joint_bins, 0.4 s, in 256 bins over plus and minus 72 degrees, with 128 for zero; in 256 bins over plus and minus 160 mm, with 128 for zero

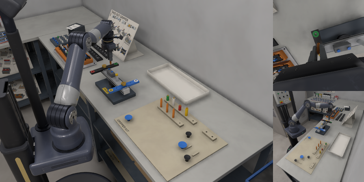R joints -56 52 41 0 86 41, 402 500 164, 0 0 -100, 26 -97 0, 11. Torso joints 486. Camera 144 -961 972, 23 77 -59, 95 -30 -3

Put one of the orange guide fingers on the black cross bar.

128 129 130 128 125 128 1 128
